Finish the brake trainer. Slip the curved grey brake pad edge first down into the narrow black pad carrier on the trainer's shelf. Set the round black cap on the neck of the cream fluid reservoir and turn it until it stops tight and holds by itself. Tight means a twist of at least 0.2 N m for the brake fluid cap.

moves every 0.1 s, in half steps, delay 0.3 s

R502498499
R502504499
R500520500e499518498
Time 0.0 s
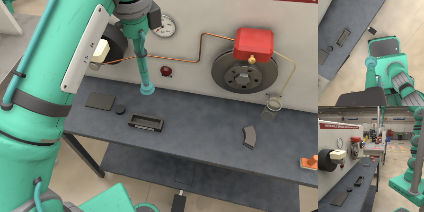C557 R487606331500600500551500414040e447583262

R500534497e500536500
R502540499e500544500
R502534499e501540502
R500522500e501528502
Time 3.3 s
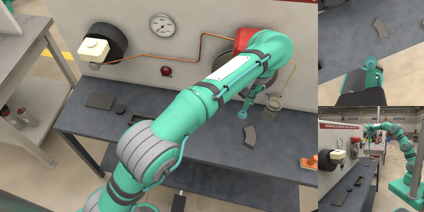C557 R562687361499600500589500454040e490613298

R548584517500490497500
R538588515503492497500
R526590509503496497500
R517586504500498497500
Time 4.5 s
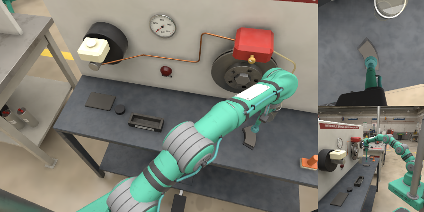C557 R584730369501600500595499469040e509637310

R497498497
R497496497
hold
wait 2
R500510497
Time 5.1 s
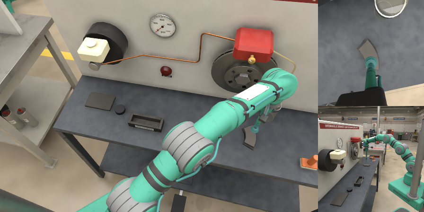C557 R584730369501600500595499469040e509637310

R500526497
R499540496
R499544498500500500460
R500538497
R500528497
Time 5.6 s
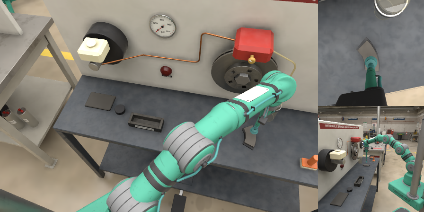C557 R584735369501600500595499469040e509638310

R499520498
R499516498
R500506500
hold
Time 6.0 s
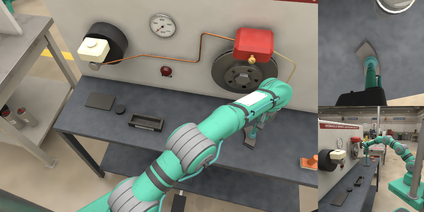C557 R584743369500600500595500469000e511641311

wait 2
R500490500
R500476500
R502456499
R502448499
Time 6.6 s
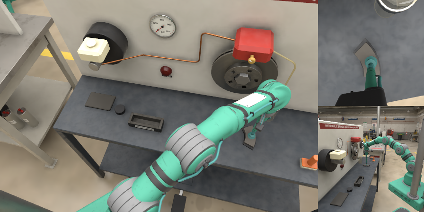C557 R584744369501600500595499469000e511642311

R502454499
R501468502
R501482502
hold
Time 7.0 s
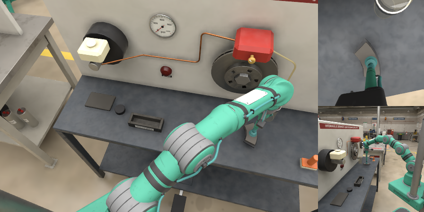C557 R584737368501600500595499469000e510639310

hold
hold
hold
R503500500
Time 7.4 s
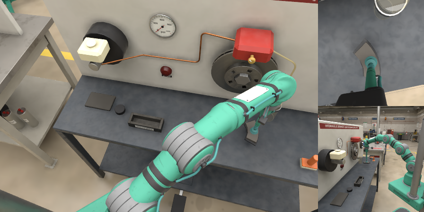C557 R584733368501600500595499469000e509638310

R504500502
hold
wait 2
R497482487
R492464475501498502500
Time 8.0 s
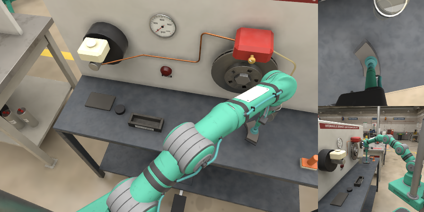C557 R584733369501600500595499469000e510638310

R485448466503496497500
R472442461503492495500
R460444471506488492500
R448464488508486491500
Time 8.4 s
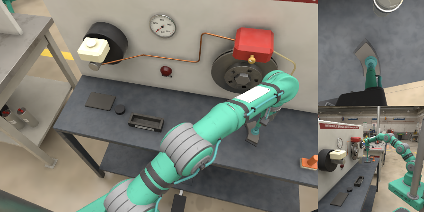C557 R583728365501600501595499470000e508635308

R442476499507482489500
R440482506507480486500
R439488512510478484500
R438496516511474483500
